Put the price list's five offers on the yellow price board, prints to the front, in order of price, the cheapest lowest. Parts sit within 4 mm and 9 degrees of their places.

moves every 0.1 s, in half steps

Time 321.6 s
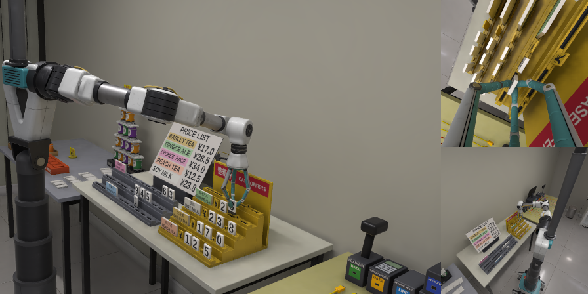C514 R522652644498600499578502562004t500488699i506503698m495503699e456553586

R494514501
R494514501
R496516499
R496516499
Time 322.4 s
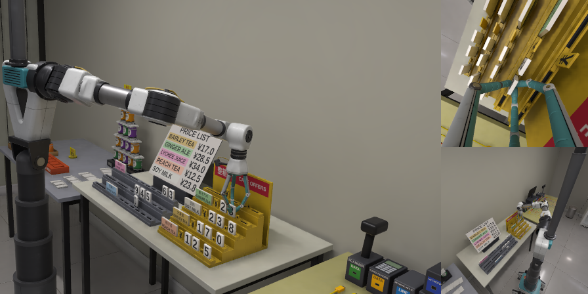C514 R522658644497600499579503562004t500488699i506503698m495503699e457554588

hold
Rt500511496i498494498m504492497
R496496499t500504499i499498499m501497499
Rt500499500i501500500m499500500
Rt500499500i501500500m499500500
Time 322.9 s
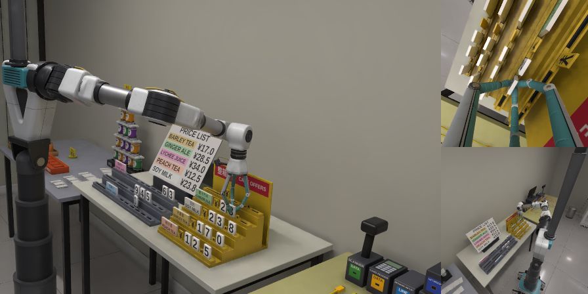C514 R522658644497600499579503562007t500486700i507504698m494504699e457554588

R497494500t500498500i502501500m498501500
R497490500t500498500i503501500m497501500
R497476500t500495499i507503500m493504500
R494460501t500494500i508505501m490505501
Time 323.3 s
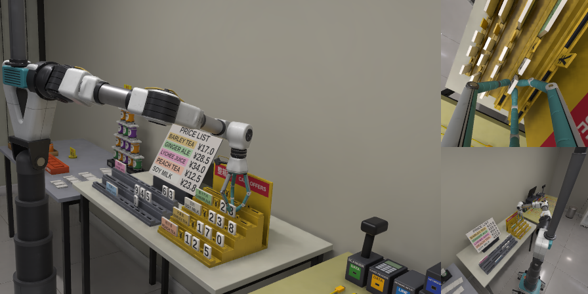C514 R522656645497600499579503562018t500481699i512506698m489507699e457554587

R483442509t500497500i507504501
R464432520i504503501
R436440544m498501500
R411460563
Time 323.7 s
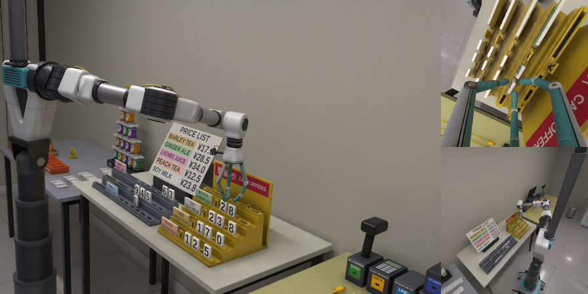C514 R516647649498600499579503562028t500479699i517510700m483510700e456551584

R393484577501500498500
R387500582
R383510584
R380514585
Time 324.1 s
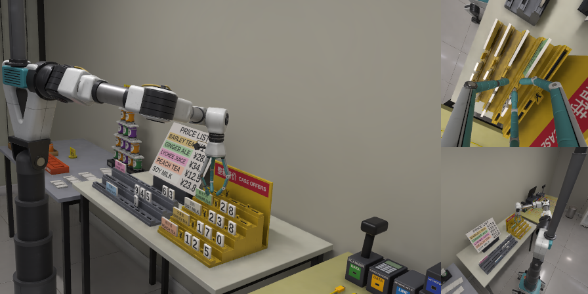C514 R499647662499600499579502562028t500479699i517510700m482510700e455551584

R380516585502498501500
R379516586
R380516587e516518538
R382516586501500498500
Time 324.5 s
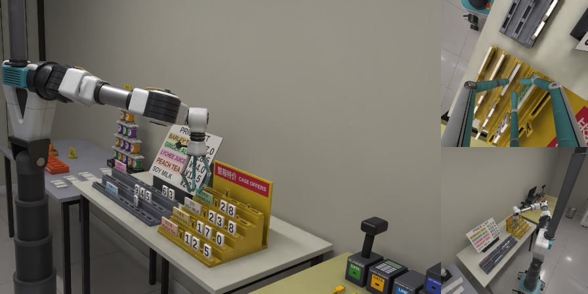C514 R480650675498600500578502562028t500479699i517510700m482510700e457555589

R382516586
R380516585
R380518585
R381518583
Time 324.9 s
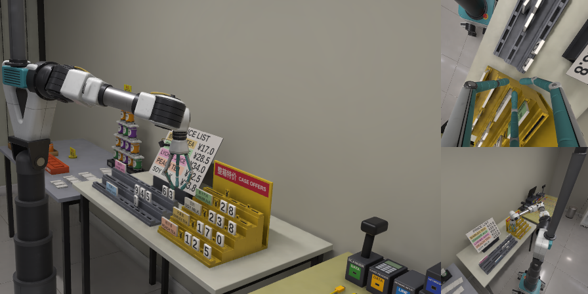C514 R464653687499600500578501562028t500479699i517510700m482510700e460560598

R383518584503498500500
R382516586
R383520584
R388522581e502548592
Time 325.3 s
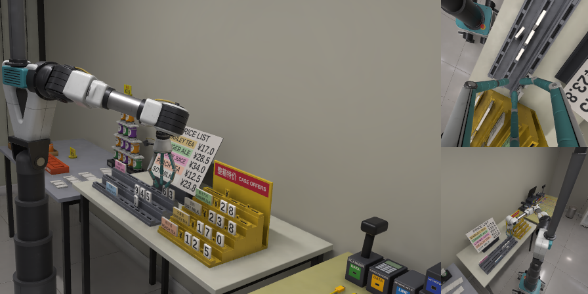C514 R446656701500600500578500563028t500479699i517510700m482510700e462568612

R404528570e498542584
R422534556
R448536536
R472534517
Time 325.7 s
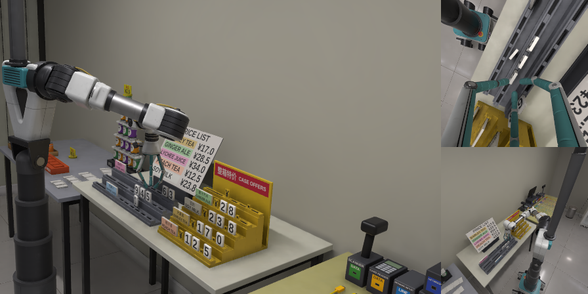C514 R433662711500600500578500563028t500479699i518510700m482510700e462574625

R486522505
hold
R496502499
hold
hold
